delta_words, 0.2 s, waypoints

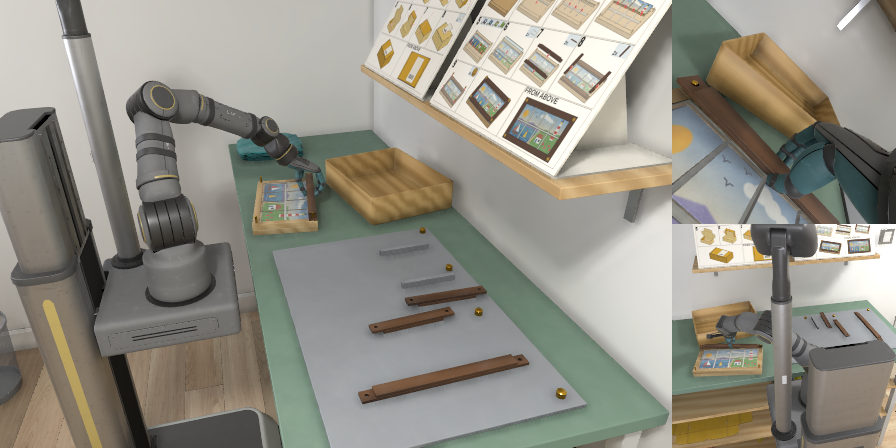R -90 582 1346, 3 100 1, 100 -3 7, 17, tips 12 25 104, 17 54 105, 3 54 105. Base. Camera 631, -1 45 89, 100 3 0

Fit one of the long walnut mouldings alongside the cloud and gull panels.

R right 1 down 6 tipright 1 close 14t501516495i500490497m500493497 B501500500
